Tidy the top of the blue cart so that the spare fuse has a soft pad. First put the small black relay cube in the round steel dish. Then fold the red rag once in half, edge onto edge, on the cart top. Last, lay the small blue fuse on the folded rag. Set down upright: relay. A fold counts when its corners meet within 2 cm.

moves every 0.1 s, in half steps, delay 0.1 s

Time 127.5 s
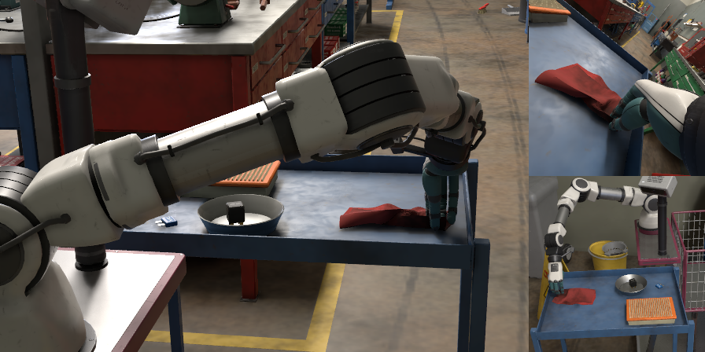C519 R567639593500600500515500599000t515536626i521551626m504551627r487548622e525558484

Rt503528490i498486494m501494496
Rt503529489i498484494
Rm501491495
Ri498484493
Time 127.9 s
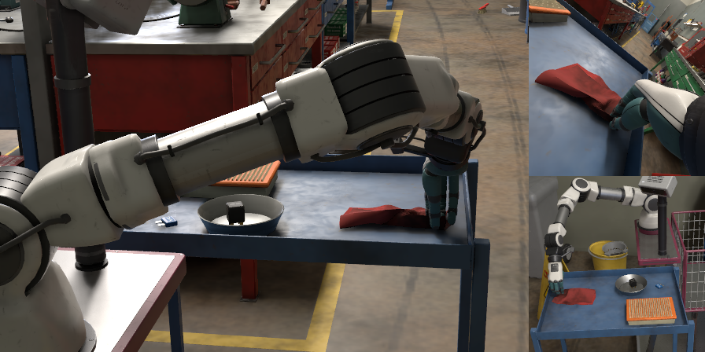C519 R567639593500600500515500599000t516539626i523551626m504553626r487547622e525558484

hold
hold
Ri494485494
hold
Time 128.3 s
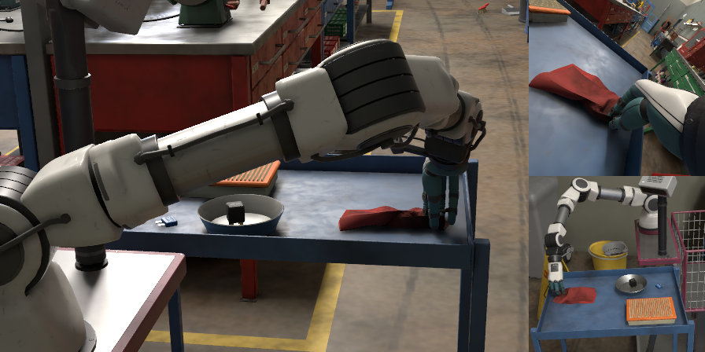C519 R567639593500600500515500599000t516538626i525551626m505554626r487547622e525558484

hold
R498498499
hold
R497492501
R495484504
R492470509
